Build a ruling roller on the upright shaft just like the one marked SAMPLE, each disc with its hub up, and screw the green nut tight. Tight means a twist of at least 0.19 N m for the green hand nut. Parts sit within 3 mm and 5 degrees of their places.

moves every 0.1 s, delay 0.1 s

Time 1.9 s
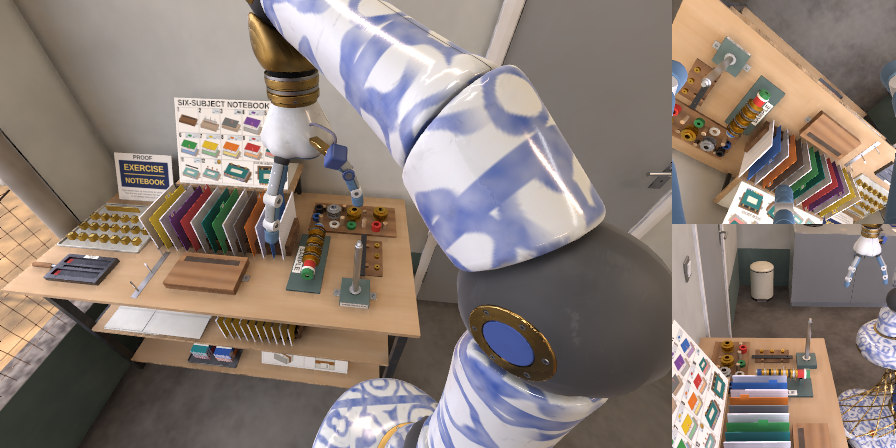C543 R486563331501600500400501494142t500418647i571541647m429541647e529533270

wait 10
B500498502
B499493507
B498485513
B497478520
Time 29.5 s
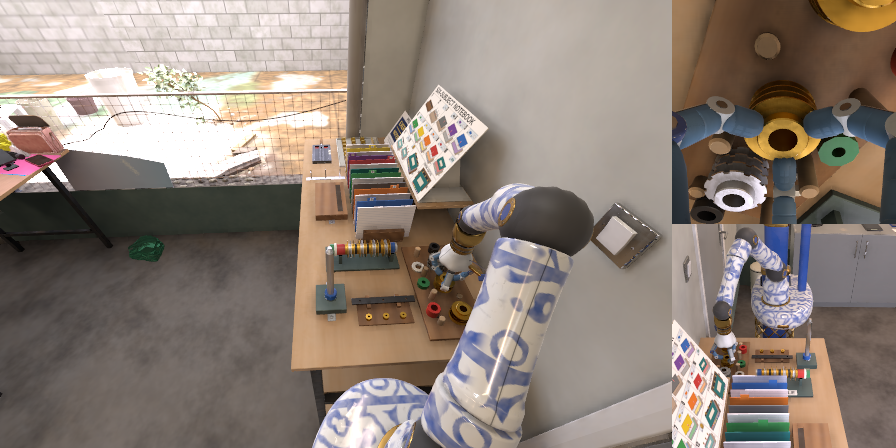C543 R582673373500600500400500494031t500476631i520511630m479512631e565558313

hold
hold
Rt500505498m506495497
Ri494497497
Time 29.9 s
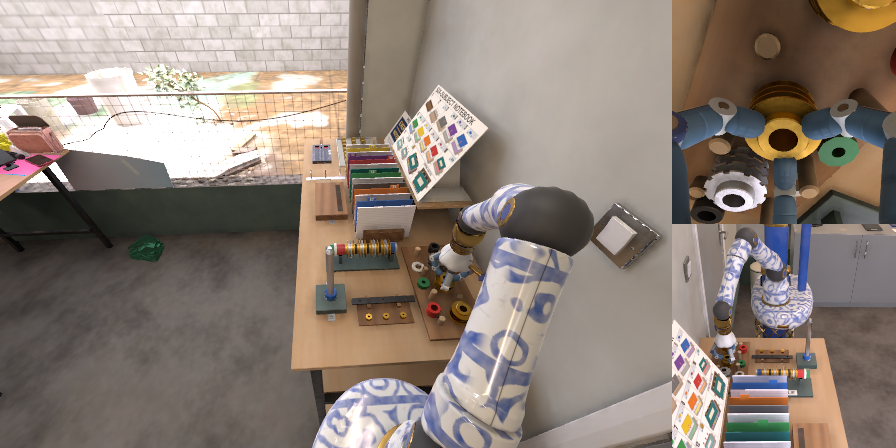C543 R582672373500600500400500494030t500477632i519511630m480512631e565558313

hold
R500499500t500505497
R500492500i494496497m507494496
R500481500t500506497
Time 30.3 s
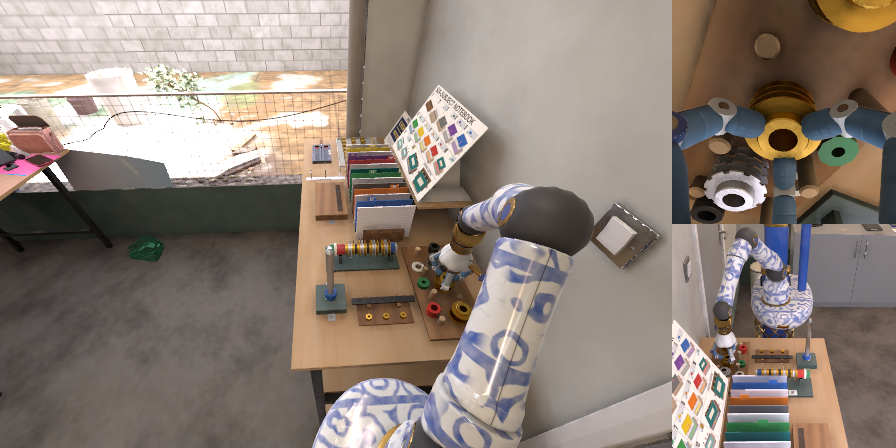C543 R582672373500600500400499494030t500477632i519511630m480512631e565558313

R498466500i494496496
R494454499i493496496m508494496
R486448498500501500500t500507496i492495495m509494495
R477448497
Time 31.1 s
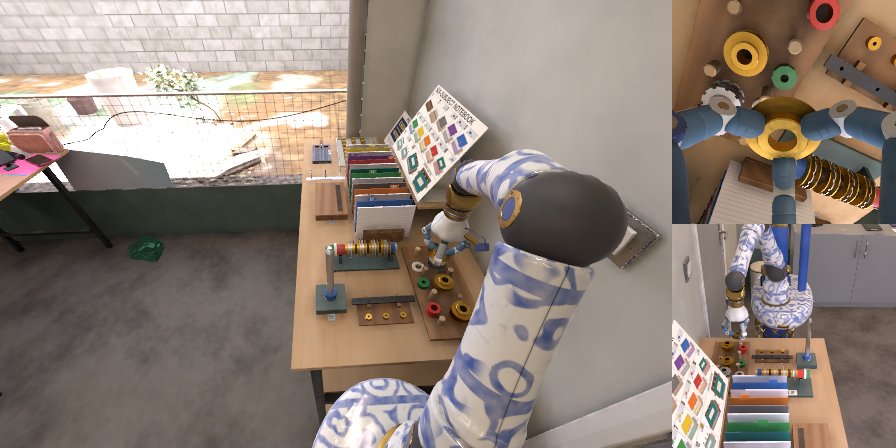C543 R566639371500600500400500496030t500477632i519511630m480512631e553544298

R447476493499501501500
R446478492499501501500
R447479493500502501500
R447479493500502500500
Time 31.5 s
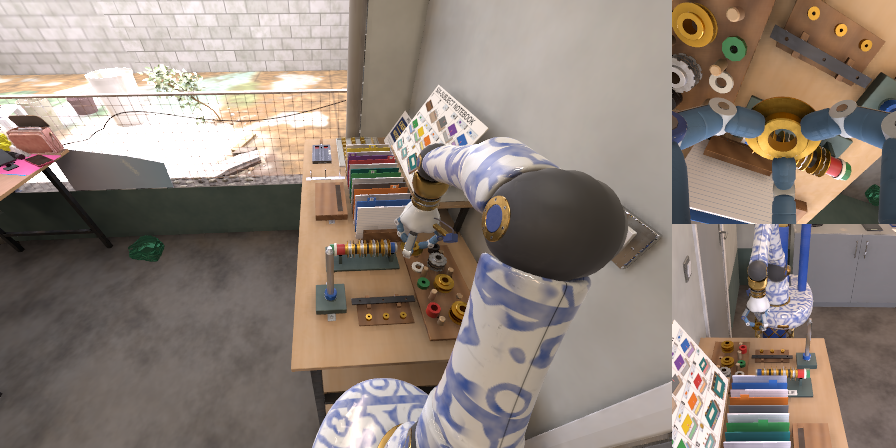C543 R544629368500600500400500499030t500477632i519511630m480512631e544539292

R446480493499502500500
R445483493
R445487492499501501500
R444492492
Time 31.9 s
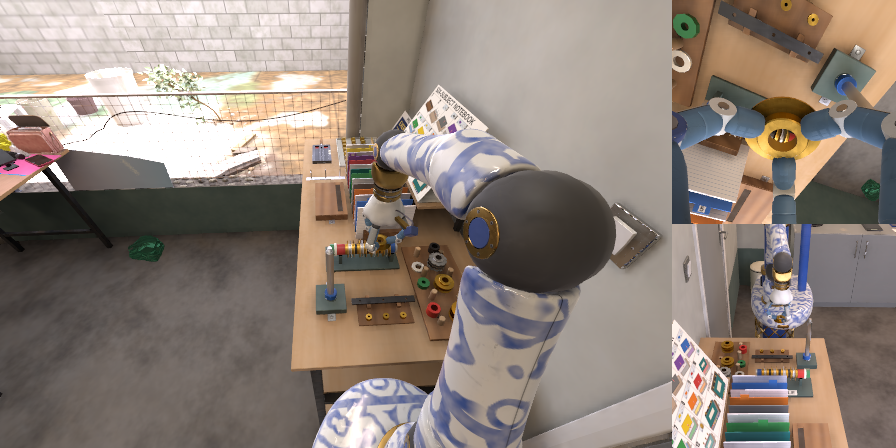C543 R522621365501600500400501501030t500477632i519511630m480512631e537537288

R444497492
R447501493
R458503495
R471503496
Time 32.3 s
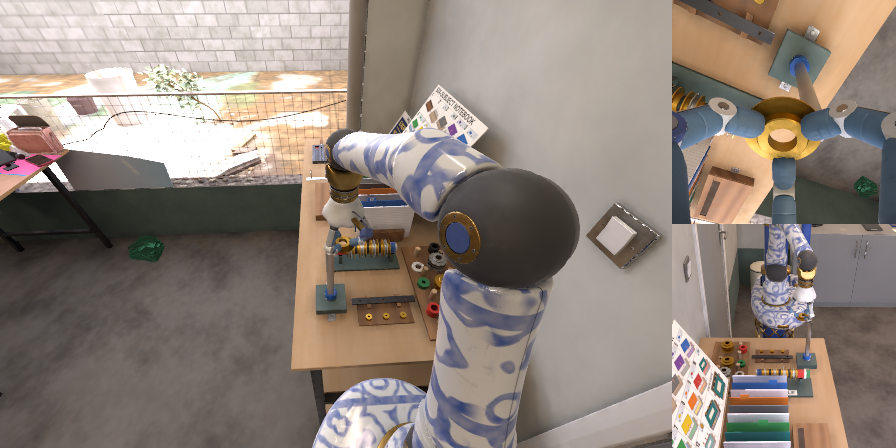C543 R499621361501600500400501502030t500477632i519511630m480512631e532537289

R486502498
hold
R500500500i493494495m508493495
hold
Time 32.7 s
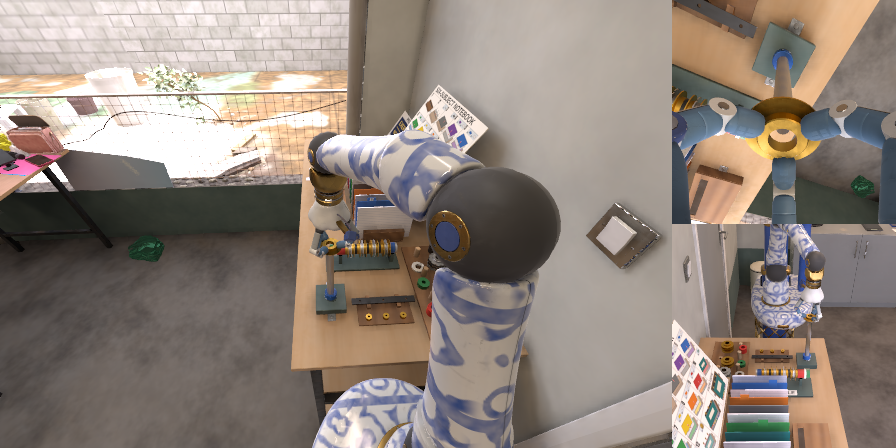C543 R494622360500600500400500502030t500477632i519511630m480512631e530538291

hold
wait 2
R501500500
hold
hold
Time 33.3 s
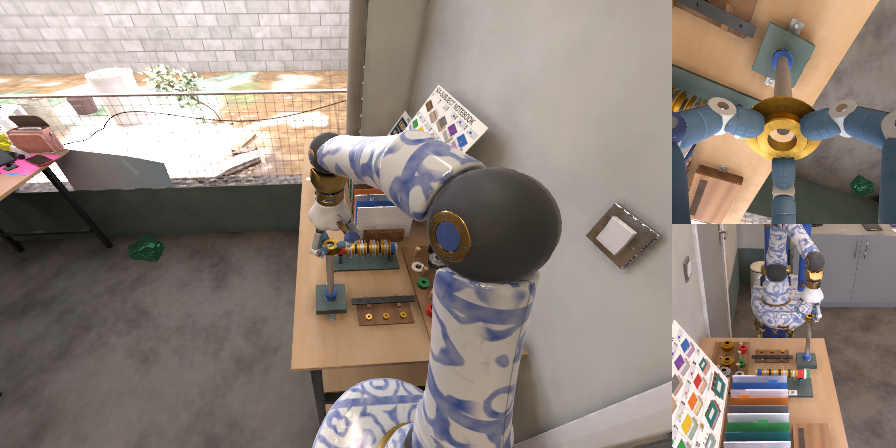C543 R494622360500600500400500501030t500476632i519510630m480511631e530538291

hold
R500501500
R499503501
R499505501
R500505500
R500505500
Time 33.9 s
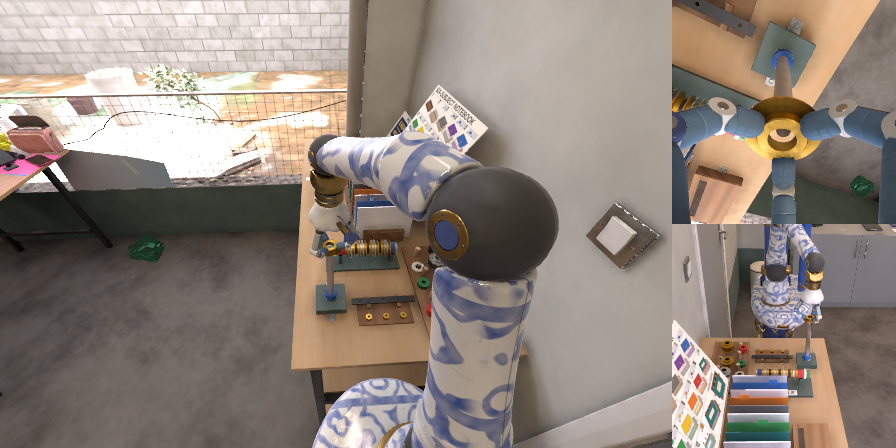C543 R494623361500600500400500501030t500476632i519510630m480511631e530538291

R500505500
R500506500
R500506500
R500505500
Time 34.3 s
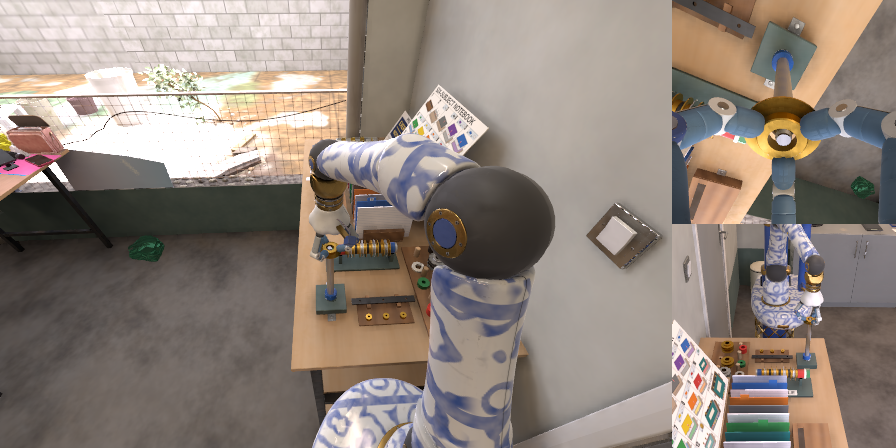C543 R494625361500600500400500501030t500476632i519510630m480511631e530539292

R500505500500501500500
R500506499
R501506500
R502504502
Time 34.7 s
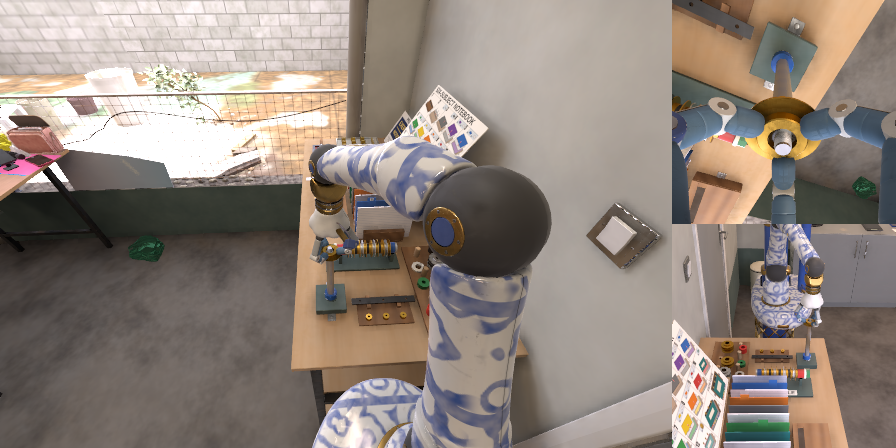C543 R494628361500600500400500502030t500476632i519510630m479511631e530539293

R503504504
hold
R503501503m507492496
hold
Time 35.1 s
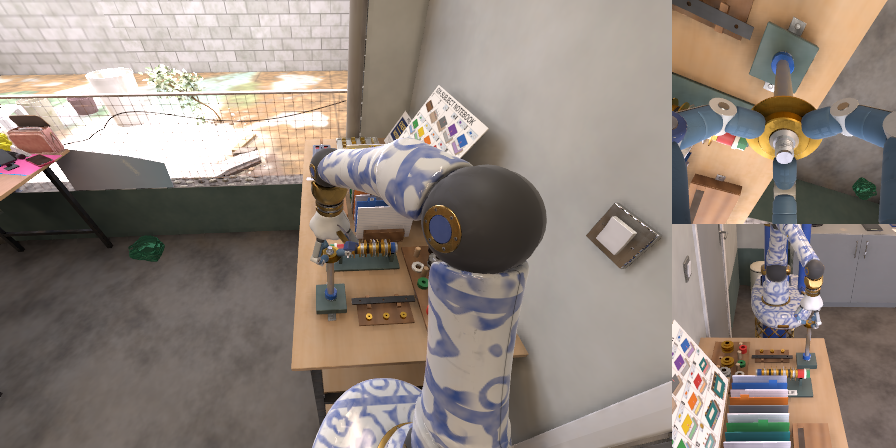C543 R494630361500600500400500502030t500477631i520510630m480512631e530539294

hold
R504500505t500505498i494496497m504495498
R505501507t500501499i498499499m501499499
R506503508t500499500i499500500m499500500
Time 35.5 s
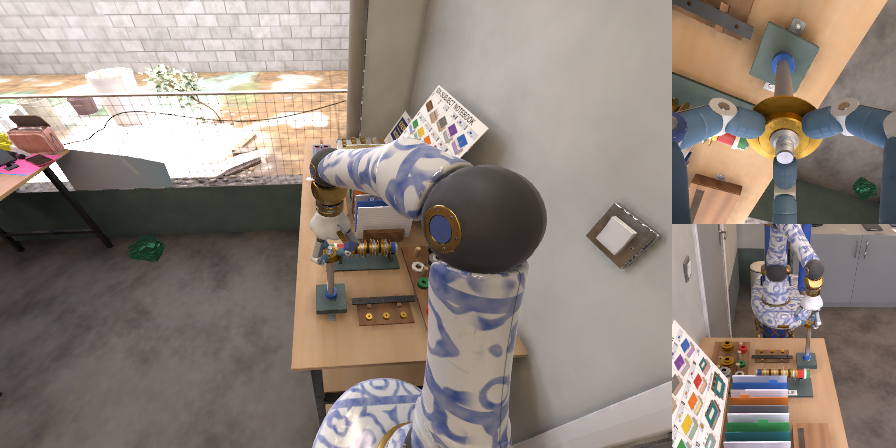C543 R494630362500600500400500502030t500477631i521511630m481512631e530539294

R507505507t500497500i499500499m498500500
R507506505i497499498m497502500
R507507502500500501500t500496500i496498497m497502500
R507509501501500506500t500496500i496497497m497502500
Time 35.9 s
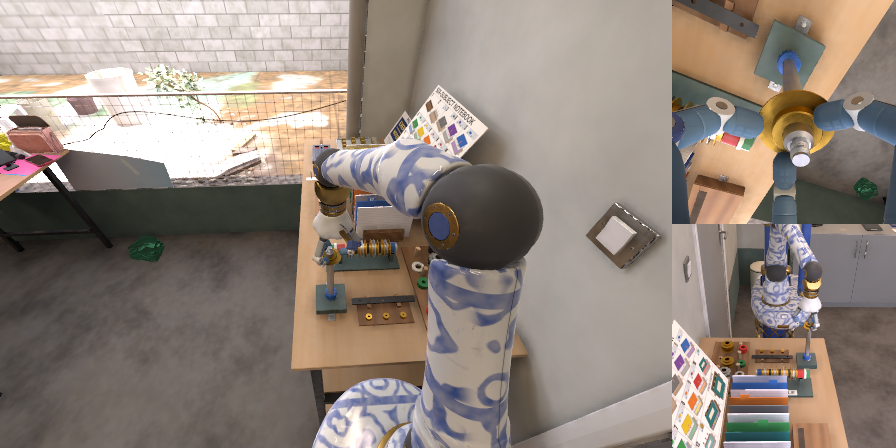C543 R496631363500600500400500502038t500475631i528515633m479512631e531540295

R506510501501500512500i494497496
R505512501501500516500i493497496
R503515502501500518500i491497496
R501516502501500519500i491498497
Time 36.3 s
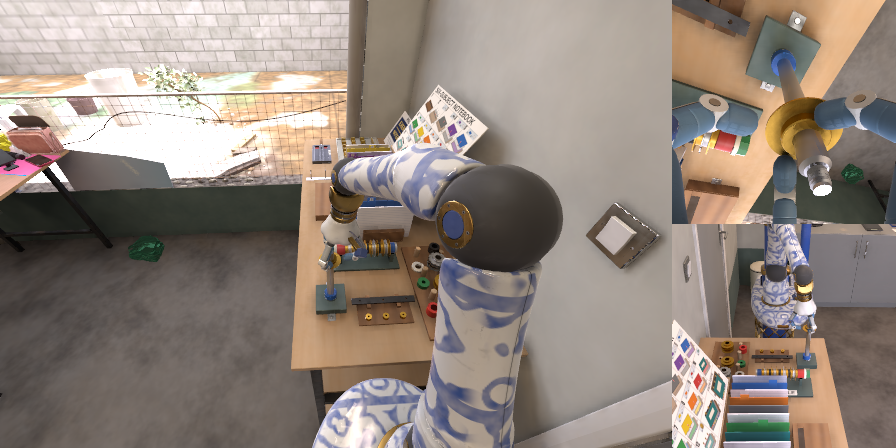C543 R497636363486599500401486502043t500471631i530514631m477514631e534539294

R501518502501500520500i490498497
R501520503501500520500i489499497m499500500
R501522504502499518500
R500526504504494511500i488499496
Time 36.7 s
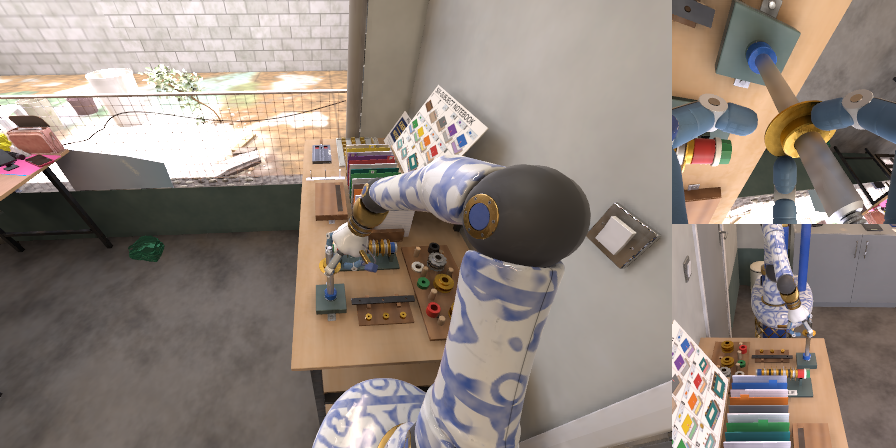C543 R496643362460592500408460501042t500471631i529512631m476514631e542541297

R499530505506490504500
R498532505508488500500i487499496
R499533506508488499500i486499496
R499533506509488499500
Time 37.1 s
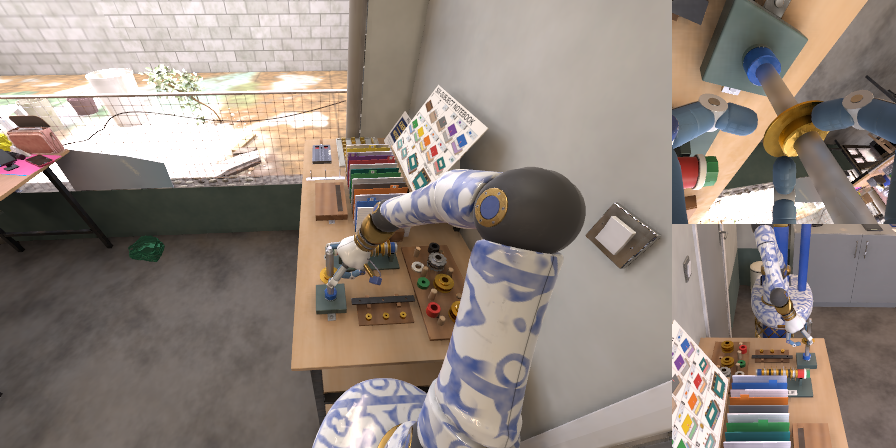C543 R496654363451587500413452486043t500471631i528513631m476514631e549547305

R499533507509488500500i486497495
R499529507507491500500i486496496
R499525507505494499500i486494497
R499516506i486493497m500501501
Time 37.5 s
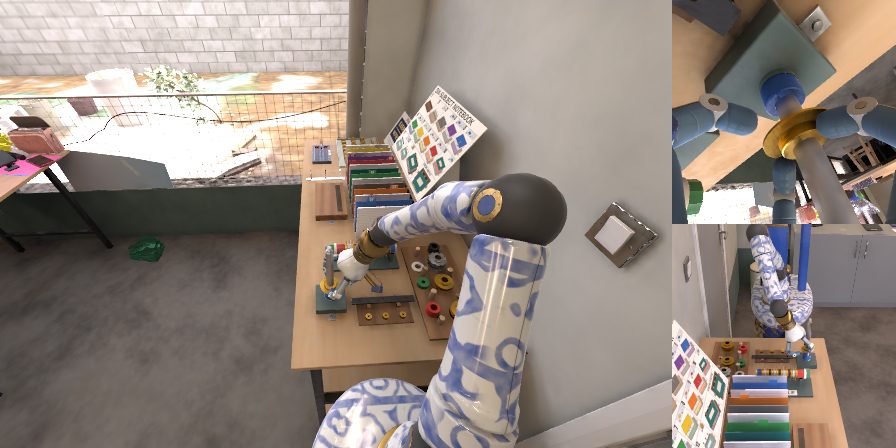C542 R495666363451587500418454467043t500471631i526518629m476514631e553553313

Ri485492497
Ri485491497
R498503506501501500500i485491496
R499501505i485490494
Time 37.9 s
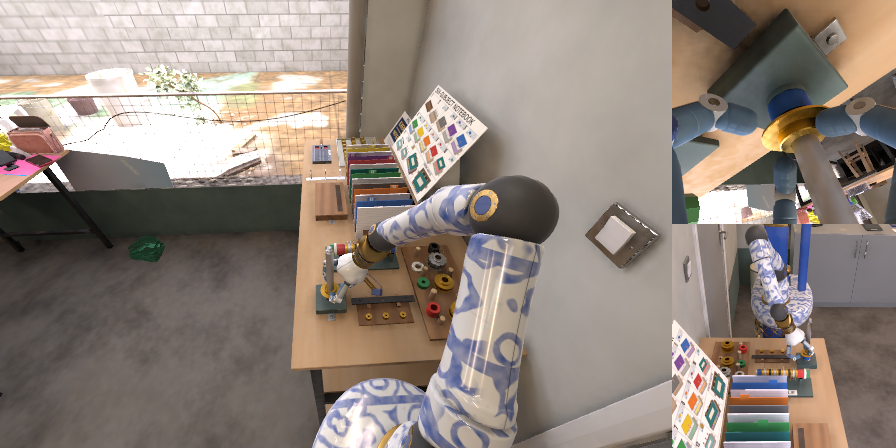C542 R496670363452588500418455464043t500471631i526517632m476515632e554555315

Ri485490493
R502500504i485490493m500499499
R507498500i484490492
R517492499
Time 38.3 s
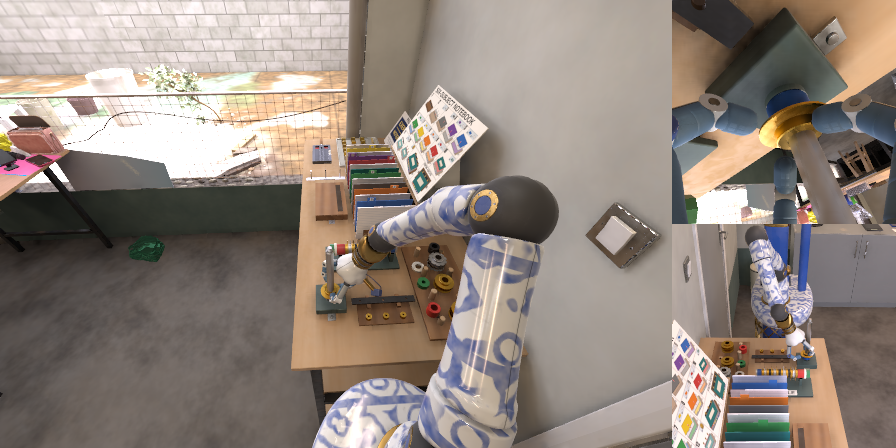C543 R495670363452587500418455464042t500471631i526515632m476515632e554555315

R529482501
R538476503500501498500t500500501i500501500m500500501
R545475508500503496500t500499501i510506505m499501501
R549479514500505493500t500499501i513508507
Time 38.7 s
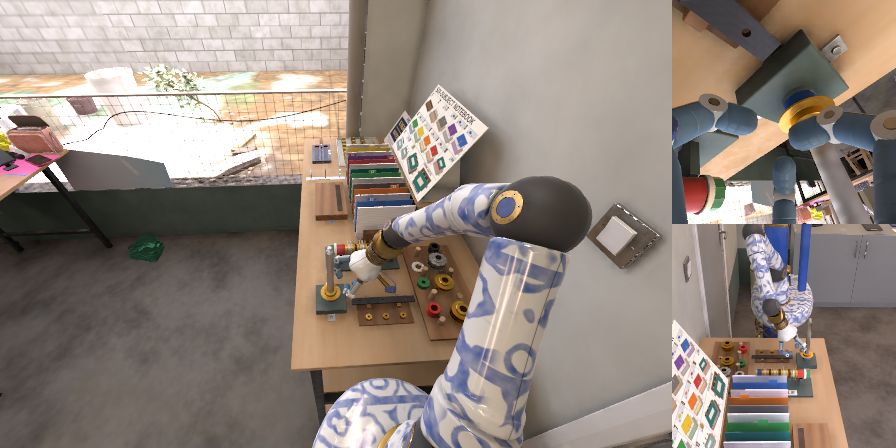C543 R506664363453588502417456464031t500471631i512506625m476514631e558551308

R551484519499506491500
R551489521498507490500i506504503m499500501
R551493522498508490500
R552496522498508489500
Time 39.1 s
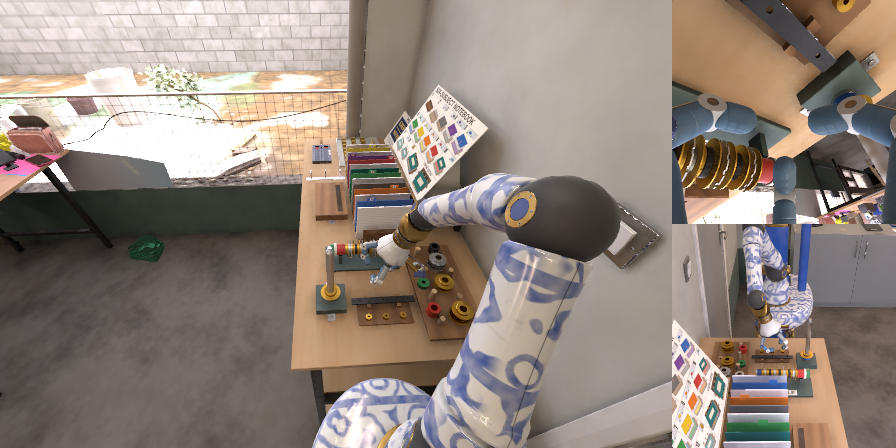C543 R527657370463593505410466472042t500470632i524514632m475515632e558548303

R552498523498508489500
R552499523498508489500
R552501523498508489500
R552502523497509489500
